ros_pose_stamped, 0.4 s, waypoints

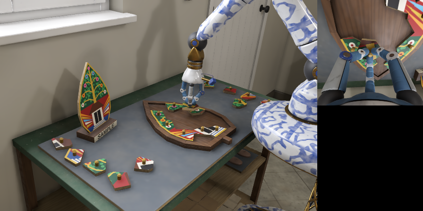R 478 119 94, -2 4 -100, 52 86 2, 7, tips 0 -12 146, 10 5 147, -11 5 147. Base. Camera -149 1094 653, 56 -69 -45, -75 -65 6
pose: {position: {x: 0.4782, y: 0.1193, z: 0.0936}, orientation: {x: -0.268, y: -0.963, z: -0.014, w: 0.016}}
gripper: {position: 0.0070}
thumb: {thumb_x: 0.0000, thumb_y: -0.0116, thumb_z: 0.1459}
index: {index_x: 0.0100, index_y: 0.0053, index_z: 0.1467}
middle: {middle_x: -0.0105, middle_y: 0.0051, middle_z: 0.1466}
base: {forward: 0.0000, left: 0.0000, turn_left: 0.000}

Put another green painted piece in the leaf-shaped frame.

pose: {position: {x: 0.4741, y: 0.1551, z: 0.0707}, orientation: {x: -0.343, y: -0.939, z: -0.019, w: 0.023}}
gripper: {position: 0.0000}
thumb: {thumb_x: 0.0000, thumb_y: -0.0048, thumb_z: 0.1425}
index: {index_x: -0.0013, index_y: -0.0008, index_z: 0.1403}
middle: {middle_x: 0.0006, middle_y: -0.0007, middle_z: 0.1401}
base: {forward: 0.0001, left: -0.0001, turn_left: 0.000}
